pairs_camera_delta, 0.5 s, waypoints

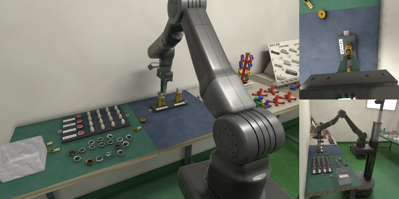R 80 -53 1056, -4 90 44, -38 -42 82, 13. Base. Camera 1358, -3 -88 -47

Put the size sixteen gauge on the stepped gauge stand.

position x=+1 y=+23 z=+11 rotation rx=-0.2 ry=-0.3 rz=+0.0 grip=+11 | base forward=+0 left=+0 turn_left=+0.0
